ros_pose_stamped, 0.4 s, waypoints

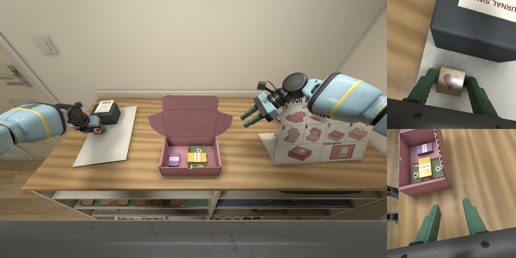R 547 -219 172, -1 64 -77, 100 1 0, 38. L 631 520 30, 42 7 -91, 16 -99 0, 54. Base. Head 0 46. Camera 115 0 568, 70 0 -72, 0 -100 0
right_pose: {position: {x: 0.5471, y: -0.2188, z: 0.1722}, orientation: {x: -0.662, y: -0.667, z: -0.239, w: 0.242}}
right_gripper: {position: 0.0376}
left_pose: {position: {x: 0.6307, y: 0.5196, z: 0.0303}, orientation: {x: -0.973, y: -0.080, z: -0.217, w: 0.018}}
left_gripper: {position: 0.0541}
base: {forward: 0.0000, left: 0.0000, turn_left: 0.000}
head: {pan: 0.001, tilt: 0.801}

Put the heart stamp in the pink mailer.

right_pose: {position: {x: 0.5471, y: -0.2188, z: 0.1721}, orientation: {x: -0.662, y: -0.667, z: -0.239, w: 0.242}}
left_pose: {position: {x: 0.6306, y: 0.5195, z: 0.0302}, orientation: {x: -0.973, y: -0.080, z: -0.217, w: 0.019}}
left_gripper: {position: 0.0421}
